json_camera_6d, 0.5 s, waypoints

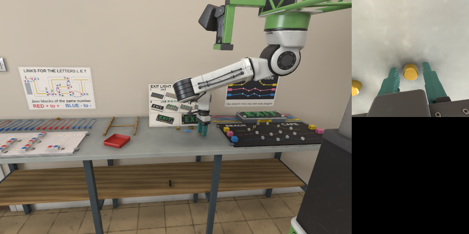R 165 98 1198, -2 93 36, 38 34 -86, 42. Base. Camera 537, 2 -93 -36
{"arm": {"position": [0.165, 0.098, 1.198], "rotation": [0.926, -0.114, 0.361, 0.378, 0.342, -0.860], "gripper": 0.042}, "base": [0.000, 0.000, 0.000]}

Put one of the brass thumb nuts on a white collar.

{"arm": {"position": [0.164, 0.100, 1.198], "rotation": [0.925, -0.122, 0.359, 0.378, 0.344, -0.859], "gripper": 0.002}, "base": [0.000, 0.000, 0.000]}
